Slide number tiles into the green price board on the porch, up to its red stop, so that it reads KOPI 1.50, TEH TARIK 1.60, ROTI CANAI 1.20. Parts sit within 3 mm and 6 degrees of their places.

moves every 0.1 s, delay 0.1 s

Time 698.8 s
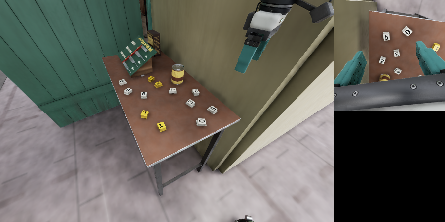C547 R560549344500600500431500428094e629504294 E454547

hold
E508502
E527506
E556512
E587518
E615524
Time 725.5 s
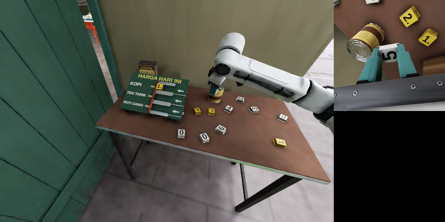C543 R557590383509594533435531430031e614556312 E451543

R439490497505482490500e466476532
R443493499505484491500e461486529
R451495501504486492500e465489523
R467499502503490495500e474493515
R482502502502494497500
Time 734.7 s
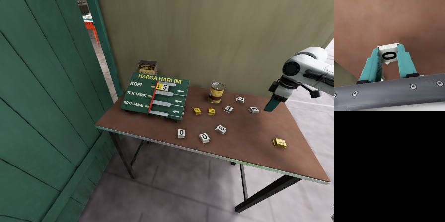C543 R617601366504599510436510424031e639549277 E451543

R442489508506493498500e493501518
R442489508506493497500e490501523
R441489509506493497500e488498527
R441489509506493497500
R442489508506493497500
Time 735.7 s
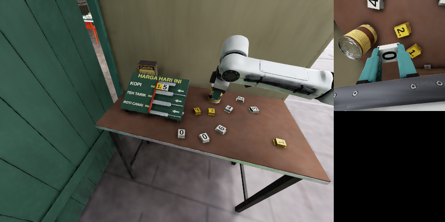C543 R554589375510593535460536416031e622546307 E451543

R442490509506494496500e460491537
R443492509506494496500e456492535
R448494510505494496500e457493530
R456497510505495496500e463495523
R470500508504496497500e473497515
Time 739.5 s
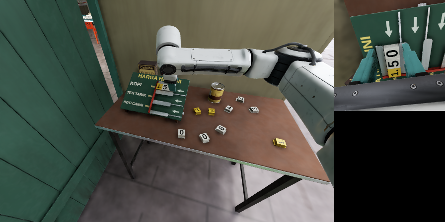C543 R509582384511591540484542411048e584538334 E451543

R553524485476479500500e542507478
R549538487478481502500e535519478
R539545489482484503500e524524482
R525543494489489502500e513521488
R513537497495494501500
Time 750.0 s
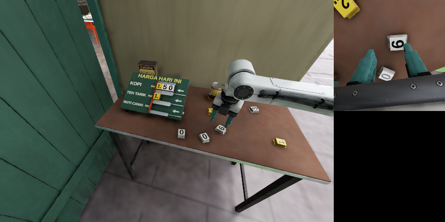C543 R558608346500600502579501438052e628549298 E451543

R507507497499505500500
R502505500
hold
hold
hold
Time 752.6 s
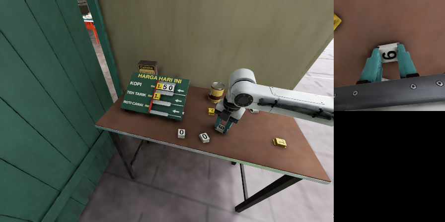C543 R561614345500600500574500433031e630554294 E451543

R475474513508516499500
R463473519512525499500e477494533
R453475524515531500500
R448478527518535502500e460499544
R446482528519536504500e456490545
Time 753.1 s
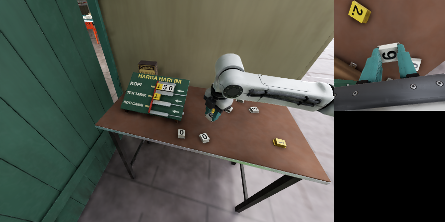C543 R548602352504599513551510415031e620551308 E451543

R447483529520535506500e453482543
R451486527519531508500e453484536
R458491524517527508500e458487528
R471496519512519507500e469485519
R484500513507511504500e483492510
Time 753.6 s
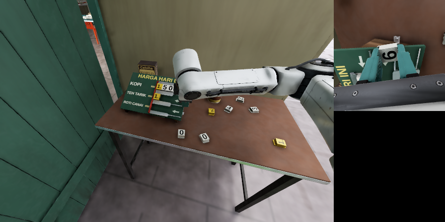C543 R518593368513589544487545412031e595544329 E451543

R494501507503505502500
R498503502501501501500
hold
hold
hold
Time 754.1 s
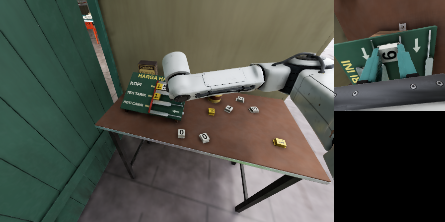C543 R514594372513587548476550417031e591543331 E451543

R499502502
R498504504
R498505504
R498505504
R495504504
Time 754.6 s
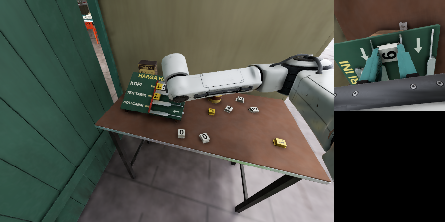C543 R513595373514587548476550417031e590544331 E451543

R492503503
R489502502
R487501503
R485500504
R482500505
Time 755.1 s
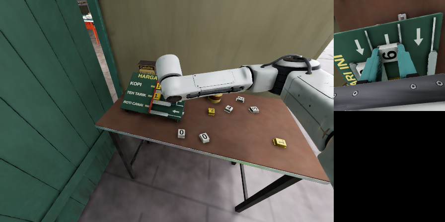C543 R508597375514587548476550417031e585545333 E451543

R477500507e477496508
R474500507
R478500506
R484500505
R490500503
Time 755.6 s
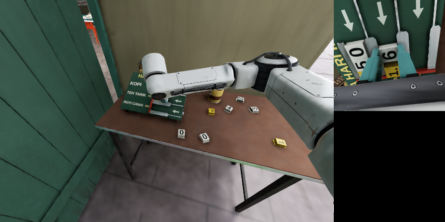C543 R497597378513587548476550417031e574544337 E451543

R493500502500500500517
hold
hold
hold
hold
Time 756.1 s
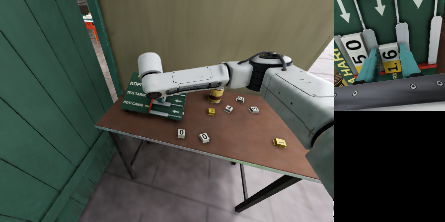C543 R494597379514587548476550417043e570544338 E451543

hold
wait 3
R500496498
R500493495499500500500
R501491488496499501500
R505493480491498501505
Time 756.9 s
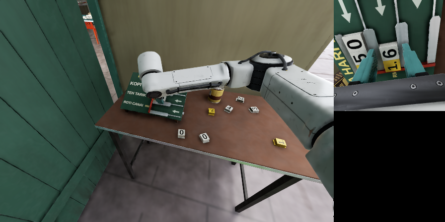C543 R494595378513587548476549416048e571544338 E451543

R513501467482495503500
R521510456475493504500e532509490
R528518448473493505500e538516485
R531523446475493505500e541523480
R531526450483495504500e540525477
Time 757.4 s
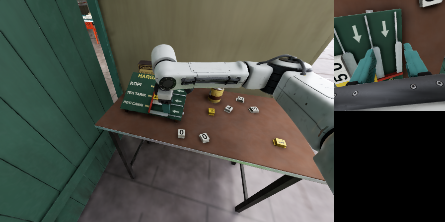C543 R500597362506597522482522404053e583547333 E451543

R527525458491497503500e532522478
R519521471496499501500e522517483
R512515483498500500500e513511489
R505510492e505505495
R502505497
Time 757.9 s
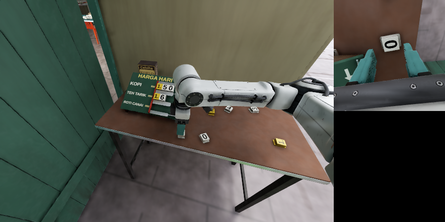C543 R514610340500600500487500401053e599558324 E451543

R500502500
hold
hold
hold
R500502500
R500504500
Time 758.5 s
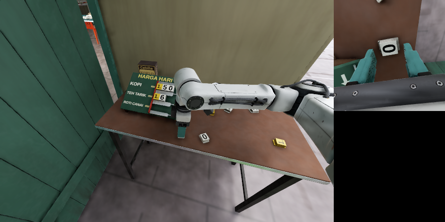C543 R515611339500600500487500401053e599558323 E451543

R500508500
R500511500500499500474
R500510500
R500506500
hold
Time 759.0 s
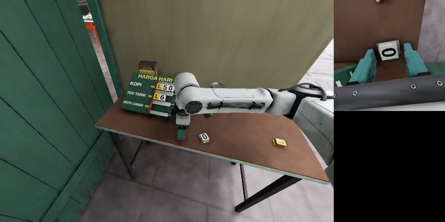C543 R515616339500600500488500401053e599561322 E451543

hold
hold
hold
hold
R500500500500500500493
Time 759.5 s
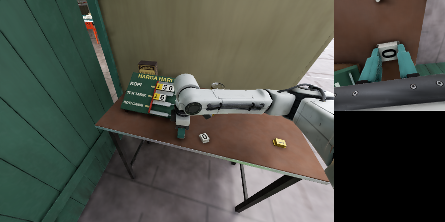C543 R514616339500600500488500401031e599561322 E451543

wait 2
R501495500500500500490
R501490501
R500482505501496500500
R499475512501491499500
R498468524503482498500
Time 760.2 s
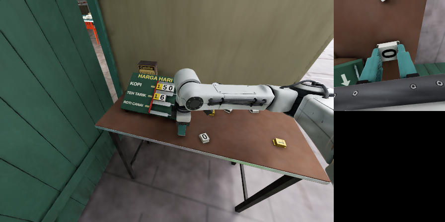C543 R515612340500600501490501400031e599559323 E451543

R497464535504474498500
R497466542505467497500
R497470545506462496500
R497477538506460495500e490472509
R498484528506460493500e493477506
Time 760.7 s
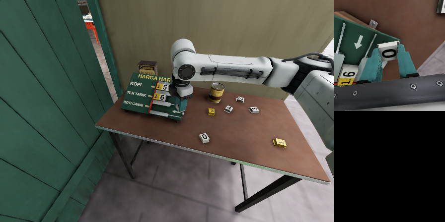C543 R513594361503599510547507412031e594543330 E451543

R500491516505461492500e497482503
R501496507505461492500e499488501
R500499502505461491500e501489500
R500499502504461490500
R500500502503461488500
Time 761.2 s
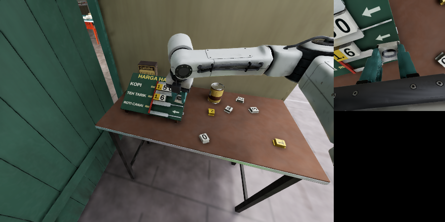C543 R513591367507597523595501467031e592533331 E451543

R501498501504462487500
R501499501504462487500
R501499501503462486500e497482500
R501499502502463485500
R500499501502464484500
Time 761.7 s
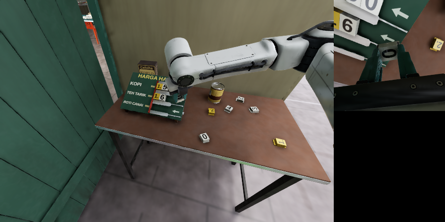C543 R513590368510593535590477536031e591526332 E451543

R500500502502464483500
R501502503502464483500
R502504504502468483500
R501505504501473485500
R501505505501481489500
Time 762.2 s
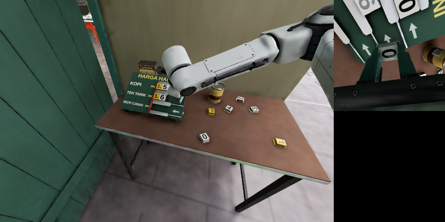C543 R514591370513588546540453579031e589518332 E451543

R502506504500489494500
R501505503500495497500
R501503502
R500501501
hold
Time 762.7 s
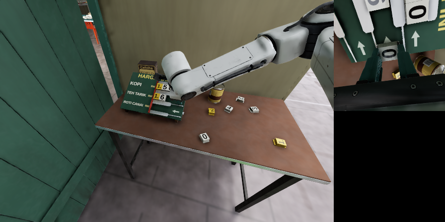C543 R514594372514587548524450583031e587516332 E451543

hold
R499502501
R498504502
R498506503
R498506504
R495505504
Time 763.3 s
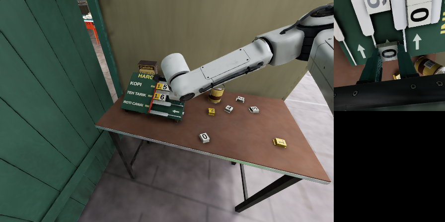C543 R513595373514587548524450583031e586518333 E451543

R492502503
R490501502
R487500503
R480500506500499500500
R476500507
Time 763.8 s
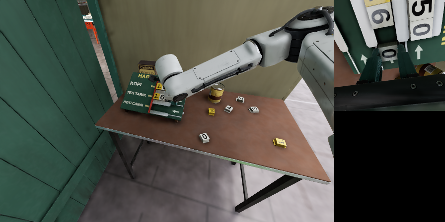C543 R508597375514587548524450583031e582519335 E451543

R481500505
R490500502500500500517
R497500501
hold
hold
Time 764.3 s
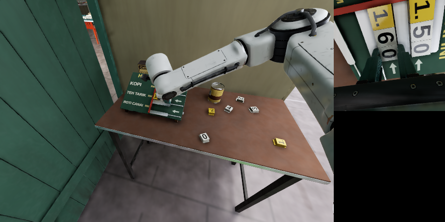C543 R501597377514587548523450583031e574521337 E451543

hold
hold
hold
hold
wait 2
R500496498
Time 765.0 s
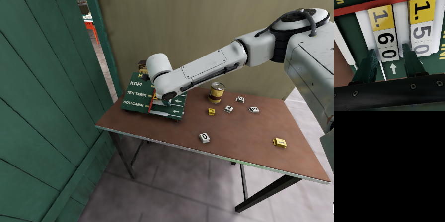C543 R501597377513587548523450584048e574521337 E451543

R500493495500501500500
R504490491500504502500
R511489488499508505504e515491495
R525492483496516510500
R539497479495524514500
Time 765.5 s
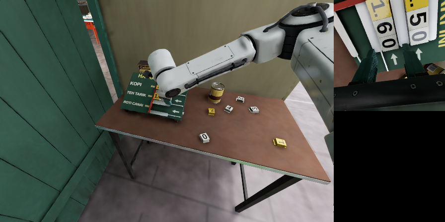C543 R505593372513588546533453582048e577518336 E451543

R551503476493531516500
R557507476492536517500
R559509476491538516500
R559509475491539515500
R559508475490540513500e551512455
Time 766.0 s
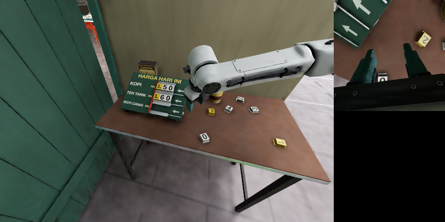C543 R533595359507596526586481547052e607525322 E451543

R559508475489540511500
R559508475489538508500
R560507476490536506500
R560508476492529504500
R560508477494520502500
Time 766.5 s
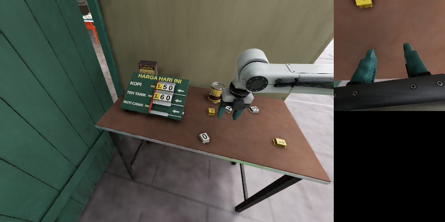C543 R562599347502600506599499485052e632531295 E451543

R560507478496511501500e523496446
R560508478498504500500
R560509478
R559510479
R554512481
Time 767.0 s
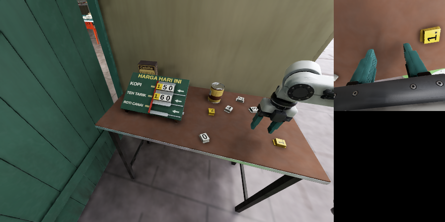C543 R595604335500600500594500466052e644531265 E451543

R547513483
R533512488
R519509494
R508507498
R503504499
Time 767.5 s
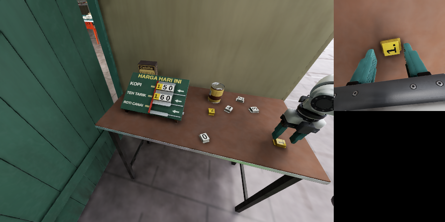C543 R617610328500600500594500466052e645533249 E451543

R500502500
hold
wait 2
R500501500
R500504500
R500508499
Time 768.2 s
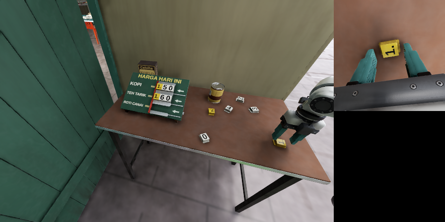C543 R617612327500600500594500466052e645534248 E451543

R500511499500500500475e500503501
R500510500
R500506501
R500502500
hold
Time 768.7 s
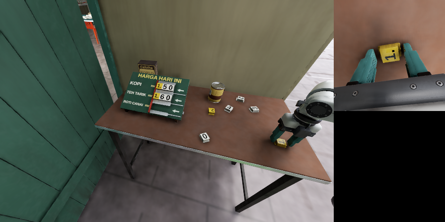C543 R617615327500600500594500466052e645536249 E451543

hold
hold
R500500500500500500492
hold
hold
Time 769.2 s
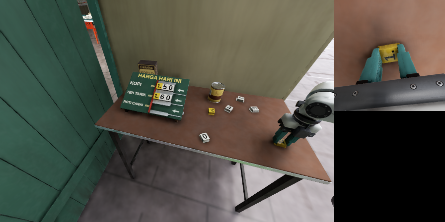C543 R617616327500600500594500466031e645536249 E451543

R500495500500500500490
R499490500
R494485501
R487481503
R472479507
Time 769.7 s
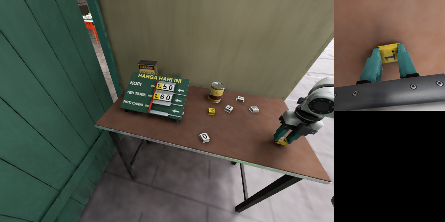C543 R615611328500600500594500466031e645534249 E451543

R458481511
R446487513
R440492515
R438494515501504500500
R438494516503509500500
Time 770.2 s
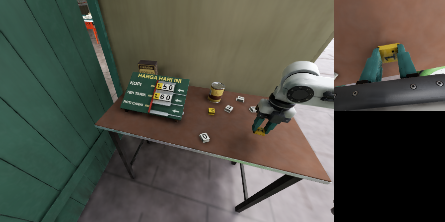C543 R589603334500600500594500466031e643531266 E451543

R439495517507518499500
R439495518510527499500
R440494517512533501500
R441494517514537503500
R441494518515539504500
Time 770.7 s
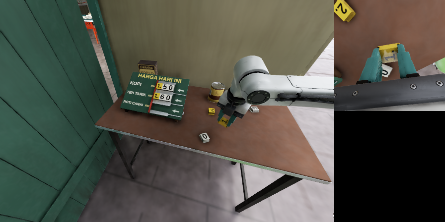C543 R556600344504599515570508429031e632538294 E451543

R440495519516539506500
R439495520517538508500
R440496520517538509500e442515546
R445499519516534510500e445493541
R452501517515529511500e450478534
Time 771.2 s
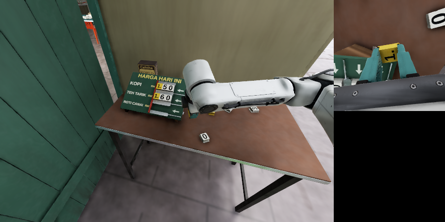C543 R524598354511592538506538408031e606550321 E451543

R466503514511521509500e463479523
R481504510506513506500e477490512
R493504506503506503500e491500504
R498503503
hold
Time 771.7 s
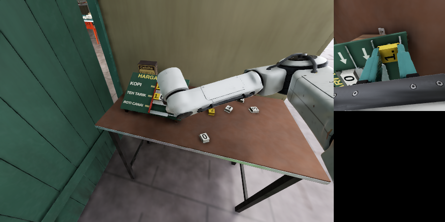C543 R511600360514587548476550417031e588543332 E451543

R501500500
hold
hold
R499502501
R498504503
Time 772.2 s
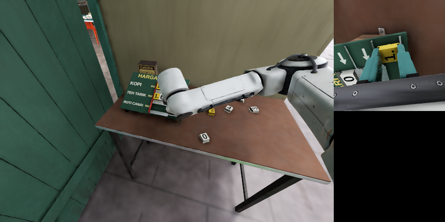C543 R511601360513587548476550417031e588543332 E451543

R497505504
R498505505
R495504504
R492503503
R489501503
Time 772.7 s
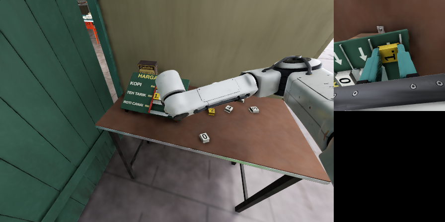C543 R509603362513587548476550417031e587545333 E451543

R487500503
R484500504
R481500505
R477500506
R473500507
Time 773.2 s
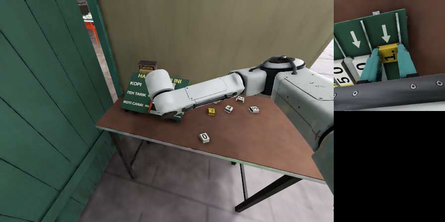C543 R500604365514587548476550417031e579546335 E451543

R471500508e471497507
R471500508
R476500507
R483500505
R489500503
